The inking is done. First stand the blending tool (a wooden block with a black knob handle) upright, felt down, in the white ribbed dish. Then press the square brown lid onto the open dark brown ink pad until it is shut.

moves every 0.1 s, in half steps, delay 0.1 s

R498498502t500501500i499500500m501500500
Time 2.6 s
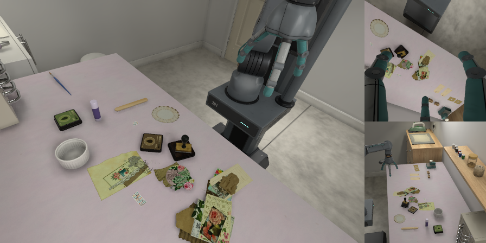C544 R558556355500600500567500425142t500418647i571541647m429541647e581495430

R492508502502496504500t500512500i490494500m510494500
R482524501506488508500
R468542500507482512500t500511499i491495499m509495499
R456556502509478516500t500507499i491495499m509495499
R446568503509478516500t500506500i490495500m510495500
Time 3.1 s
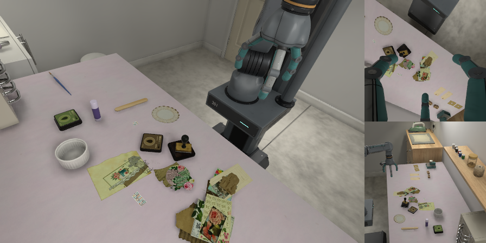C544 R555560355495600503571505430121t500431647i560534647m440534647e581495429

R440580503509476518500t500505500i490494500m510494500
R434588503507476518500t500505500i489494500m511494500
R432592502507476518500t500507500i490494500m510494500
R432592504505478518500t500508500i490494500m510494500
R432594504505478518500t500509500i490494500m510494500
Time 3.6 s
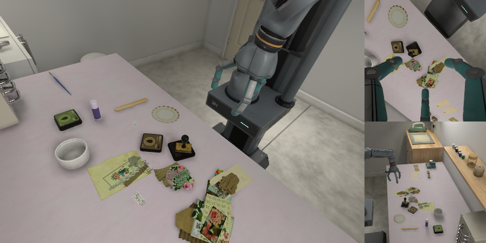C544 R541578356481598507581519444092t500441647i544526647m456526647e579496424

R434594505505478520500t500509500i490494500m510494500
R438592505503476520500t500509500i490494500m510494500
R444588503503476520500t500510500i491495500m509495500
R452580503503476520500t500512500i496497500m504497500
R460570504501478518500t500512500i496498500m504498500
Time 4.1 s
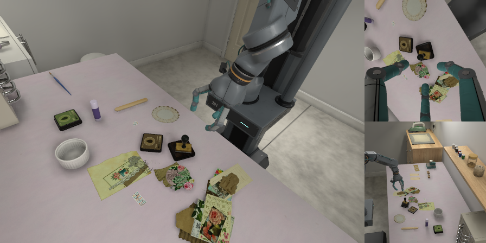C544 R528597356467594506585532459060t500455647i530518647m470518647e574499417

R468558504501482516500t500505500i499499500m501499500
R476544505499488512500t500508498i486492496m514492496
R484532503t500504500i499499500m501499500
R490520501t500513497i486492495m514492495
Rt500501501i506503502m494503502
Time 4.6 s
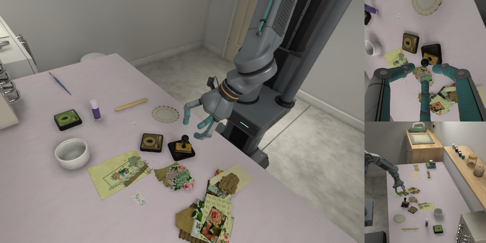C544 R522608357458591503586541468041t500468646i523513645m477513645e572501411

hold
R498500502
hold
Ri501501500m499501500
hold
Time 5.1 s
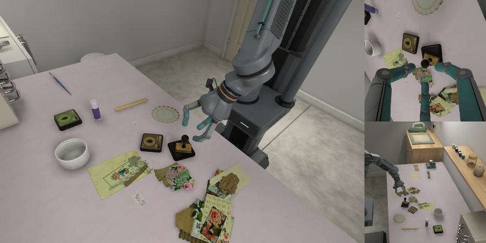C544 R521609357458591503586541468047t500468647i527516647m473516647e571501410

hold
R500498500
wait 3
R492516502t500501500i499499500m501499500
R482534503t500504499i494497498m506497498
R476550505t500503500i497498500m503498500
R474554505t500505499i494497498m506497498
R478546505t500499501i501501501m499501501
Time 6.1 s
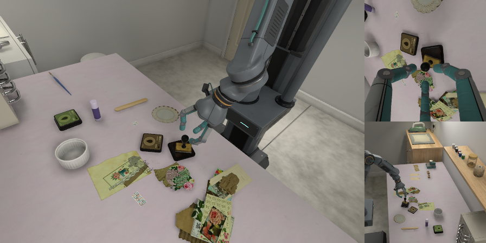C544 R518615357458591503586541468040t500472646i524514646m476514646e569503407

R482536503t500504499i494497498m506497498
R490520501500498500500t500499501i502501501m498501501
hold
hold
Rt500506500i496498501m504498501
